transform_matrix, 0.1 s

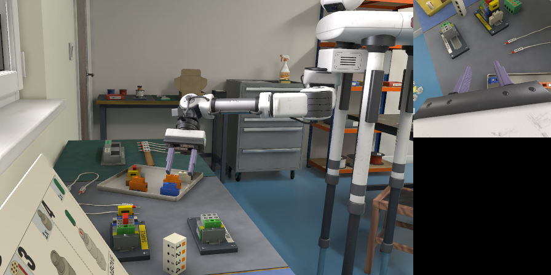R 707 467 93, 6 74 -67, 100 -8 1, 49. Base. Camera 586 1443 396, 5 -98 -21, -100 -6 3
matrix: 0.046 0.997 0.061 0.707 0.668 -0.076 0.741 0.467 0.743 0.007 -0.669 0.093; gripper: 0.049
base: 0.000 0.000 0.000

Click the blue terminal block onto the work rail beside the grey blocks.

matrix: 0.093 0.989 0.113 0.723 0.663 -0.146 0.734 0.436 0.743 0.007 -0.669 0.091
